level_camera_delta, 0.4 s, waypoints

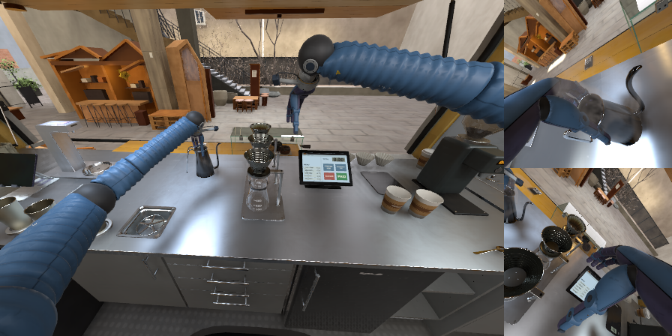R 152 203 614, 0 100 0, 5 0 100, 116, tips 15 -27 139, 23 111 142, 6 111 142, -11 111 137. L -296 450 882, 0 100 0, 43 0 -90, 73, tips 15 2 145, 23 -86 142, 6 -86 142, -10 -79 138. Camera 607, 0 54 84, 100 0 0

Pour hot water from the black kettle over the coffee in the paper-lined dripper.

R501500500500500500500 L500500503500455501485t501475503i498525496m500514497r500501500
